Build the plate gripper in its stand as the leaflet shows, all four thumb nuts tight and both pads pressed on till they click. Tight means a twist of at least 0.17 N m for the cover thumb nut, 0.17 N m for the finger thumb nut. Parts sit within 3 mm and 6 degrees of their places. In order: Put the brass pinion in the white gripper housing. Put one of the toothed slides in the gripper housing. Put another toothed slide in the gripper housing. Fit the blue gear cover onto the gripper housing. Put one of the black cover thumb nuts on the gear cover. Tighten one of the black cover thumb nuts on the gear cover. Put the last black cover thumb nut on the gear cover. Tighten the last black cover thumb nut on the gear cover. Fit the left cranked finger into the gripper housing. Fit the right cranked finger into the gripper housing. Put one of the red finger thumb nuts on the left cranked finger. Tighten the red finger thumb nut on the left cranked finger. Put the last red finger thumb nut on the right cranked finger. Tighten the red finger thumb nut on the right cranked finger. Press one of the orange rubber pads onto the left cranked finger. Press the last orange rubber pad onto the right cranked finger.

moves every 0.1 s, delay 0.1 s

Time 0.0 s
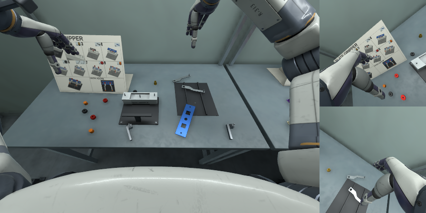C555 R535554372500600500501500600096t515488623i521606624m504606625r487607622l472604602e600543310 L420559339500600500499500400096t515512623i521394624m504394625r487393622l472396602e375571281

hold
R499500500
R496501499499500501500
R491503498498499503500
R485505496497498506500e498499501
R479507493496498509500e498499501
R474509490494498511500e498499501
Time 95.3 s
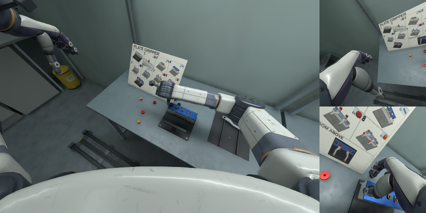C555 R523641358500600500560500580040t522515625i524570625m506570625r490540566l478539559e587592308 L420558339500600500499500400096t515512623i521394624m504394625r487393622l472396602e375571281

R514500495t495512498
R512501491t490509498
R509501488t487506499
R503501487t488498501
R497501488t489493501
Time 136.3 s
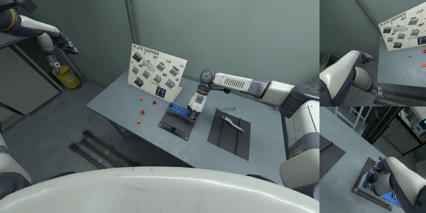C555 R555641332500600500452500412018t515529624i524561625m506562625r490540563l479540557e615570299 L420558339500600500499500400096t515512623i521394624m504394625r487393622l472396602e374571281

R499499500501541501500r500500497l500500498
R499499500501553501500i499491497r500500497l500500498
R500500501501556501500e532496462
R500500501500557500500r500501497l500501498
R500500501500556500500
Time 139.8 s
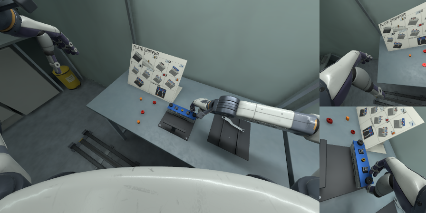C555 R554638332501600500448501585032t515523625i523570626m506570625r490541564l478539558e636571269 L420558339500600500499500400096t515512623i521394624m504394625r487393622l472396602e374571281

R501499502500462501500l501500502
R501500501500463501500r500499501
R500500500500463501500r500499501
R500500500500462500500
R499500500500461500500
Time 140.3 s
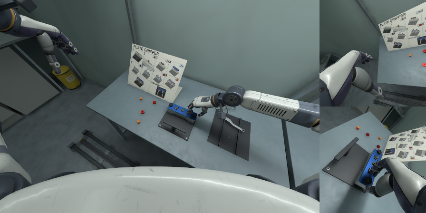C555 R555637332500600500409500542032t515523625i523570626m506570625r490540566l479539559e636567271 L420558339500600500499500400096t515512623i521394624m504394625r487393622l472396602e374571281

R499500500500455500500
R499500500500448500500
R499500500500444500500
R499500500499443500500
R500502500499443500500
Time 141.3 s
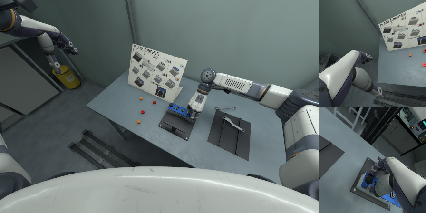C555 R554641332499600500452500412032t515523625i523570626m506570625r490540566l479539559e616574297 L420559339500600500499500400096t515512623i521394624m504394625r487393622l472396602e375571281

R501501500500500499500
hold
hold
Rt500506500i500494500m500495500
hold
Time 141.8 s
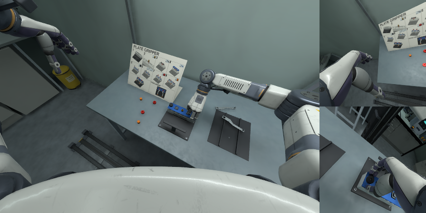C555 R554641332500600500452500412032t515524625i523570626m506570625r490540566l479539559e615574298 L420559339500600500499500400096t515512623i521394624m504394625r487393622l472396602e375571281

Ri500493500m500495500
Rt500500499i500493500m500495500
Ri500493500m500495500
Ri500498499m500495500
Rm500495500
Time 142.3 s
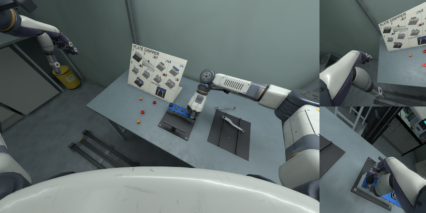C555 R554641332500600500452500412020t515526624i524562627m506562625r490540566l479539559e615574298 L420558339500600500499500400096t515512623i521394624m504394625r487393622l472396602e375571281

Rt500499501m500494500
Rt501506499i499492498m500497498
Rt502515496i498488497m499493496r500500497l500500498
Rt502523493i498485496m499490494
Rr500500497l501500497
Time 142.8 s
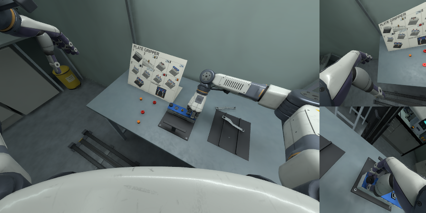C555 R554641332500600500452500412017t515528624i524561626m506559625r490540564l479540558e615575298 L420558339500600500499500400096t515512623i521394624m504394625r487393622l472396602e375571281

R501500501500505500500i498485495m500489495r500500497
R501500500500519500500r500500497l501501498
R502500500500531500500r500500497l500500498e520497481
R502500500500537500500
R501500500501535500500t506521493r500500497l500500498
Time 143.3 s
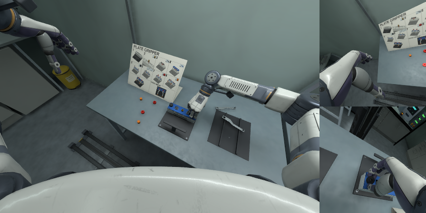C555 R555641332501600500425500434015t511529624i526558626m507560625r490540560l479540555e621574292 L420558339500600500499500400096t515512623i521394624m504394625r487393622l472396602e375571281

R501500500501530500500
R501500500500526501500
R501500501500524501500t509521493i496488495r500501499l500501498
R501500500500523500500
R502500500500523500500e511494485
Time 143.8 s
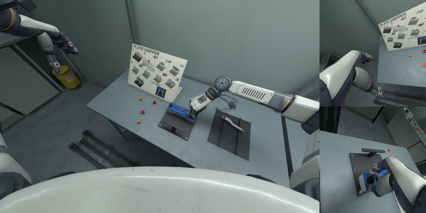C555 R554641332500600500404500471015t511529624i525558626m507560625r491540558l479541552e627573284 L420558339500600500499500400096t515512623i521394624m504394625r487393622l472396602e375571281

R502500500500521500500t511521493i496487495r499501499l500501499
R501500500500516500500
R501500500501511500500
R502500500501509500500t512522493r500502499
R501500500500508500500
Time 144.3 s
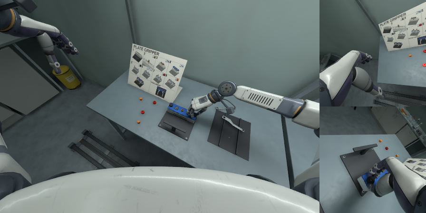C555 R554641332500600500400500497016t511529623i524559626m507560626r490541557l478542551e631572278 L420558339500600500499500400096t515512623i521394624m504394625r487393622l472396602e375571281

R501500500500508500500
R501500500500508500500t514522493i497486494
R502500500500508500500
R501500499500508500500
R501500499500508500500
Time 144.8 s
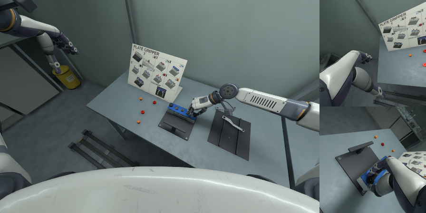C555 R555641332500600500401500510015t511529624i525559626m507559625r490543556l478542551e633571276 L420559339500600500499500400096t515512623i521394624m504394625r487393622l472396602e375571281

R501500498500508500500t515521493i496484494
R501500498500508500500
R501500498500511500500
R500500499500498500500
hold
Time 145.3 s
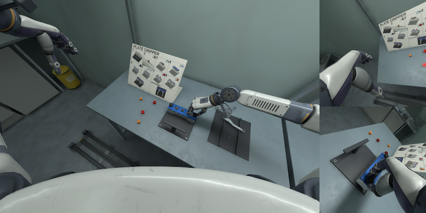C555 R555641332500600501403500524015t511529624i525559626m507559625r490543556l478542551e634570274 L420559339500600500499500400096t515512623i521394624m504394625r487393622l472396602e375571281

R500500499
Rt514522492i495483493m499491496
hold
R501500498500503500500
R501500497499510500500
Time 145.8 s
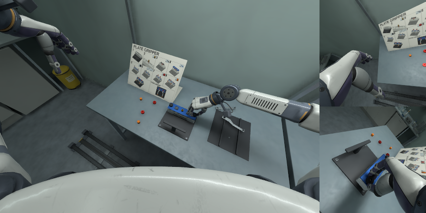C555 R554641333500600501402500517016t513528624i523560626m507558625r490543556l478542551e633571275 L420558339500600500499500400096t515512623i521394624m504394625r487393622l472396602e375571281

R501500496499515500500
R501500496499511500500
hold
R501500496
hold
Rt513520493i498484494m499491496
R501499496t506509498i499493498m500496499
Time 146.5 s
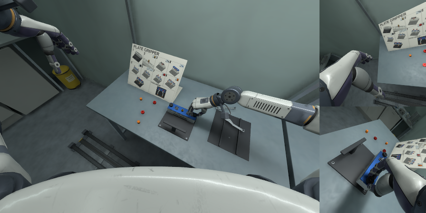C555 R555641332500600500405500531016t512528624i523560626m506559625r490543556l478542551e635570272 L420559339500600500499500400096t515512623i521394624m504394625r487393622l472396602e375571280

Rt500499500i500501500m500501500
R501497496500501499500t500497500i499503500m500502500
R501495497t500495500i499504500m500503499
R500492498t501493500i500509499m500509499r500499502l500499501
R500489499t502497500i500509498m500508498r500498506l501498505
R500491500t503500501i501505500m500507499r500499505l500499504
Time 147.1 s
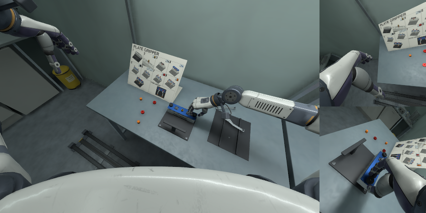C555 R555639331500600500405500532030t512522624i523568626m506568626r490542557l478541552e635569272 L420558339500600500499500400096t515512623i521394624m504394625r487393622l472396602e374571281

R500495500i501501500m500501500r500499503l501498504
Rr500500502l501498503
Ri500499500r500500502
Rm500499500r500500502l500500502
R500498500r500500502
R500491500r500500502
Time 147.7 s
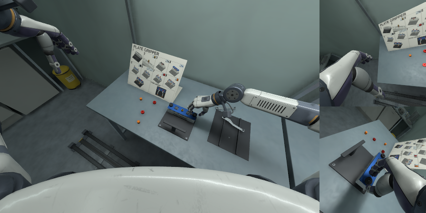C555 R555637331500600500405500532032t515523625i524570626m506570625r490541563l479538558e635569271 L420558339500600500499500400096t515512623i521394624m504394625r487393622l472396602e374571281

R500484500r500500502l500500501
R501481500
R502484500r500499501
R502491500
hold
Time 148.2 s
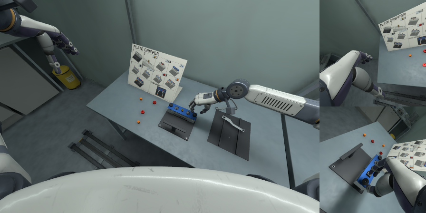C555 R555630331500600500405500532032t515523625i524570626m506570625r490541566l478539559e636567270 L420558339500600500499500400096t515512623i521394624m504394625r487393622l472396602e375571281

hold
hold
Rt500498500i500503500m500498499
Rt500489501i498513502m499487492
Rt500477501i496525501m499476474
Rt500470499i495529498m500477460
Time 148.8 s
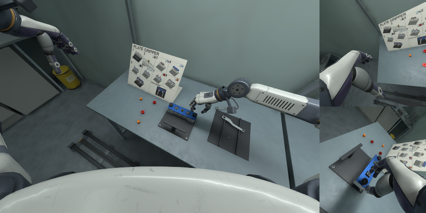C555 R556629332500600500405500532038t515517625i523579627m506562620r490540566l478539559e636566270 L420558339500600500499500400096t515512623i521394624m504394625r487393622l472396602e375571281

Rt501475497i494522496m501488465
Ri495511497m501496479
Rm500498491
Rm500500494
Rt500503501i500498501
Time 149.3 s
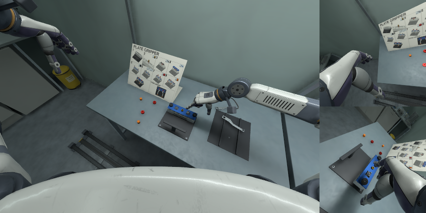C555 R556629332500600500405500532071t515488623i515606624m506542577r490540566l478538559e636566270 L420558339500600500499500400096t515512623i521394624m504394625r487393622l472396602e374571281

R513503499500493500500t500515501i500489502
R530507496500484500500t500517499i500489502
R547511494500475500500t500513496i500487498
R554512492500471500500t500509491i500489493e504498490
R557513492500469500500t500511484i500488486e502498495
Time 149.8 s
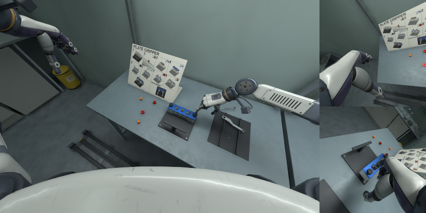C555 R569632330501600500400501507046t516506621i515590625m506543575r490540566l478539559e638566267 L420558339500600500499500400096t515512623i521394624m504394625r487393622l472396602e375571281

R558513492500469499500t501511487i501489485
R557514492500468499500t500511491i501490489
R557514492500468499500t501510497i501490495
R558514492500468499500t500506499i501491499
R558514493500468498500t500502500i500495500
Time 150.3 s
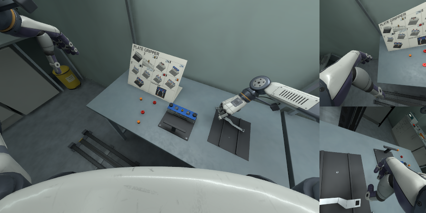C555 R601640325500600502414501450018t517523606i517570608m506543575r490540566l478539559e638568266 L420559339500600500499500400096t515512623i521394624m504394625r487393622l472396602e374571281

R549516494499473498500t500502500i500498500
R536520495499480498500t500499499i501497499m500500499r500500499l500501500e495504512
R521516497500488498500t500502500i500497500m500501500r499500500
R510508499t501503500i500498500m500501500
Rm500500501r500500501
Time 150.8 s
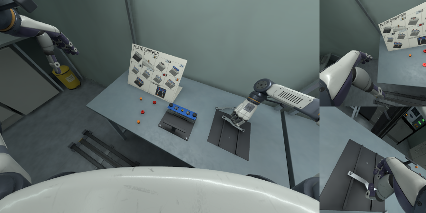C555 R617647323501600502433502426015t517525606i517566608m506544574r490540566l478539559e636569269 L420558339500600500499500400096t515512623i521394624m504394625r487393622l472396602e374571281

Rt501503499i501495499m500500499r500500499
Rt500499500i500499500m500499500r501500500
R499504500t500499500
R500514500499499500500t500500501m500500501r500500501
R500524499t500501500i500501500
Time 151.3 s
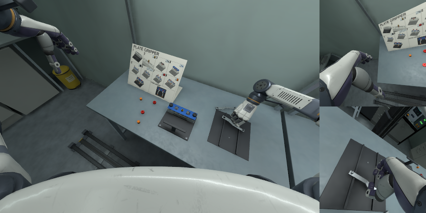C555 R617648323501600502433502426012t517527606i518565608m506543574r490540566l478539559e636569269 L420558339500600500499500400096t515512623i521394624m504394625r487393622l472396602e374571281

R501526499i500501500
R501523500
R501519500
R500515500
R499509500
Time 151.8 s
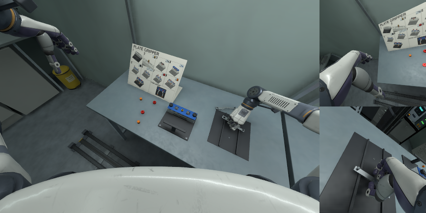C555 R617660323501600501433502425012t517528606i518566608m506543575r490540566l478539559e633575273 L420558339500600500499500400096t515512623i521394624m504394625r487393622l472396602e374571281

hold
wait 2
Rt500505500i500495500
hold
Ri501495500
Ri501495500
